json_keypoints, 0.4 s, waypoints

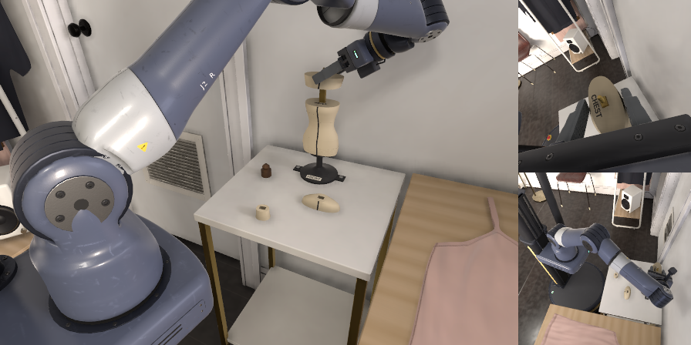R 634 8 265, -12 81 -57, 99 7 -11, 50. Base. Camera -46 -388 507, 63 57 -54, 64 -76 -5
{"arm": {"points": [648.4, -89.7, 332.9, 599.2, 5.4, 268.7, 668.3, 10.2, 260.7]}, "base": [0.0, 0.0, 0.000]}

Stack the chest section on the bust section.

{"arm": {"points": [648.4, -89.3, 291.0, 600.2, 5.8, 226.5, 667.1, 10.5, 218.7]}, "base": [0.0, -0.1, 0.000]}
